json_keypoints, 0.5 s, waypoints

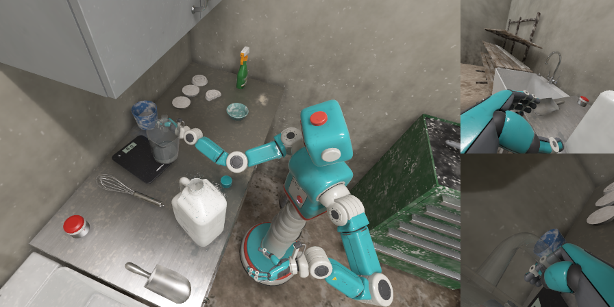R 491 -459 1038, 97 -23 9, -21 -96 -16, 0, tips 8 43 74, 12 20 77, 3 24 78, -8 28 80, -20 34 72. L 369 164 1061, 51 -82 -26, -85 -53 0, 50, tips 10 -1 82, 14 -61 83, 2 -61 83, -8 -61 80, -18 -61 71. Camera 547 274 1748, -30 -54 -79, -91 41 7
{"right": {"points": [374.3, -430.9, 1027.0, 492.6, -448.9, 1039.7, 488.4, -468.2, 1036.5], "thumb": [8.2, 43.5, 73.7], "index": [12.4, 20.4, 76.7], "middle": [3.4, 23.9, 77.8], "ring": [-8.0, 28.4, 79.8], "little": [-19.6, 33.8, 72.1]}, "left": {"points": [307.6, 261.9, 1092.6, 339.6, 145.2, 1061.2, 399.0, 182.6, 1061.1], "thumb": [9.6, -1.0, 82.0], "index": [13.9, -60.8, 82.6], "middle": [2.4, -61.3, 83.1], "ring": [-8.2, -61.4, 79.9], "little": [-17.6, -61.3, 71.1]}}

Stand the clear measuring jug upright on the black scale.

{"right": {"points": [389.6, -428.2, 1022.7, 504.9, -462.3, 1028.1, 497.9, -480.7, 1024.3], "thumb": [15.3, 61.0, 57.1], "index": [11.5, 10.5, 68.8], "middle": [3.5, 20.0, 75.1], "little": [-17.4, 31.1, 71.3]}, "left": {"points": [307.5, 261.9, 1092.3, 339.8, 145.3, 1060.9, 398.9, 182.6, 1060.9], "thumb": [9.7, -1.0, 82.0], "little": [-17.8, -62.3, 70.6]}}
